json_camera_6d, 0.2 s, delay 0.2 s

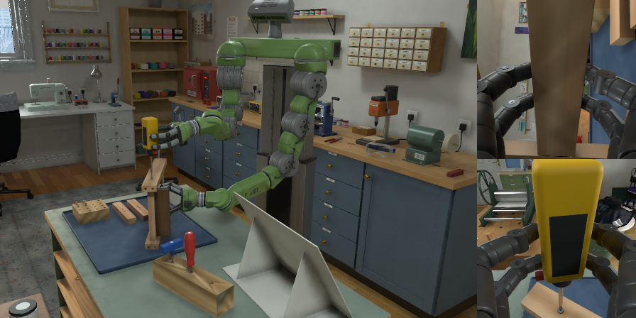R -304 -65 1498, -82 29 -49, -56 -24 79, 34, tips 18 -21 143, 18 29 146, -18 30 146, -18 -20 142. L -312 154 1686, -100 -3 -3, -4 96 27, 42, tips 19 31 143, 18 -28 144, -18 -27 144, -18 31 145. Base. Camera 747, 2 -96 -28
{"right": {"position": [-0.304, -0.065, 1.498], "rotation": [-0.108, -0.927, -0.359, -0.561, -0.241, 0.792], "gripper": 0.034, "thumb": [0.018, -0.021, 0.143], "index": [0.018, 0.029, 0.146], "middle": [-0.018, 0.030, 0.146], "ring": [-0.018, -0.020, 0.142]}, "left": {"position": [-0.312, 0.154, 1.686], "rotation": [-0.018, -0.271, 0.963, -0.038, 0.962, 0.270], "gripper": 0.042, "thumb": [0.019, 0.031, 0.143], "index": [0.018, -0.028, 0.144], "middle": [-0.018, -0.027, 0.144], "ring": [-0.018, 0.031, 0.145]}, "base": [0.000, 0.000, 0.000]}

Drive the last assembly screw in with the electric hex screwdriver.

{"right": {"position": [-0.306, -0.056, 1.501], "rotation": [-0.124, -0.923, -0.363, -0.537, -0.245, 0.807], "gripper": 0.020, "thumb": [0.018, 0.019, 0.120], "index": [0.019, -0.034, 0.093], "middle": [-0.017, -0.035, 0.093], "ring": [-0.017, 0.033, 0.101]}, "left": {"position": [-0.312, 0.156, 1.686], "rotation": [-0.020, -0.273, 0.962, -0.039, 0.962, 0.272], "gripper": 0.028, "thumb": [0.018, -0.017, 0.117], "index": [0.021, 0.031, 0.102], "middle": [-0.015, 0.032, 0.101], "ring": [-0.015, -0.032, 0.102]}, "base": [0.000, 0.000, 0.000]}
